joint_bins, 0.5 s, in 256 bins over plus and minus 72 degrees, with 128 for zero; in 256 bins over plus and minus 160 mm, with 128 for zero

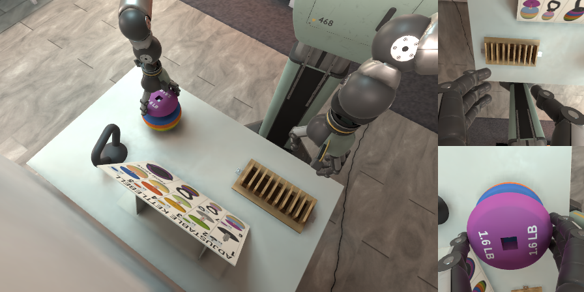R joints -45 87 26 119 -74 -12 -47, 332 -472 134, 0 -1 -100, -95 31 0, 122, tips 0 -72 146, 23 63 147, 0 68 147, -23 64 147. L joints 127 16 -111 115 -66 27 -93, 434 32 354, 0 1 -100, -19 -98 -1, 60, tips 0 40 145, 23 -38 146, 0 -38 146, -23 -37 146. Torso joints 817. Base. Camera 761 -92 899, -42 -13 -90, -41 91 6

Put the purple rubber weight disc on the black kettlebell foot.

123 135 120 124 143 128 127 217 128 128 128 128 128 128 128 128 128 128 128 128 128 128 128 128 128 128 128 122 128 128 128 128 128 128 128 128 128 128 128 128 128 128 128 128
